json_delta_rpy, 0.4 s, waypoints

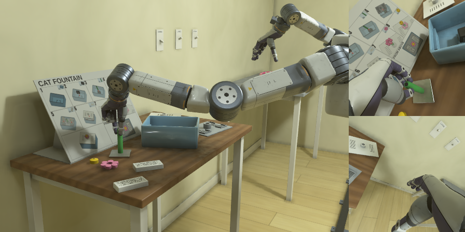R 530 -137 299, 0 0 -100, 100 0 0, 96, tips 15 -12 123, 21 106 124, 4 106 125, -13 107 122, -28 104 102. L 596 633 89, 0 0 -100, -94 35 0, 9, tips 15 -34 124, 24 -59 126, 6 -57 126, -10 -41 63, -21 -40 57. Base. Camera -389 1300 434, 71 -67 -24, -68 -73 0

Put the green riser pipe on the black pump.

{"right": {"position": {"x": -0.2, "y": -0.1, "z": 0.1}, "thumb": {"thumb_x": -0.1, "thumb_y": 0.0, "thumb_z": 0.0}}, "left": {"position": {"x": 0.0, "y": -0.8, "z": 11.2}, "rotation": {"roll": 0.1, "pitch": 0.1, "yaw": -0.2}, "grip": 0.00, "thumb": {"thumb_x": 1.9, "thumb_y": -19.2, "thumb_z": -6.9}, "index": {"index_x": -1.9, "index_y": 11.1, "index_z": -3.9}, "middle": {"middle_x": -0.4, "middle_y": 9.3, "middle_z": -4.5}, "ring": {"ring_x": 0.0, "ring_y": 0.0, "ring_z": -3.4}, "little": {"little_x": 0.6, "little_y": -0.2, "little_z": -2.8}}, "base": {"forward": 0.1, "left": -0.2, "turn_left": 0.0}}
